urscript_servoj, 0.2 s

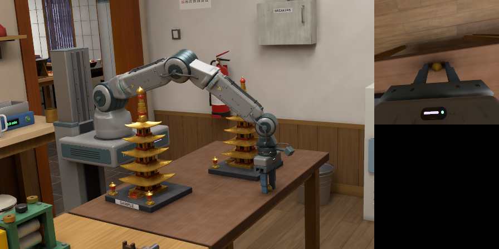R joints 4 66 18 68 -21 48 -159, 699 63 13, 0 0 -100, -5 -100 0, 43. Torso joints 528. Base. Camera 1440 -1442 631, -56 80 -22, 82 57 -6
servoj([0.0668, 1.1501, 0.3054, 1.1951, -0.3712, 0.8463, -2.7794])
rq_move(156)
set_torso([0.528])
set_base([0.000, 0.000, 0.0000])

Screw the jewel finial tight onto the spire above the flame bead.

servoj([0.0666, 1.1510, 0.3055, 1.1935, -0.3712, 0.8470, -2.7797])
rq_move(181)
set_base([0.000, 0.000, -0.0002])
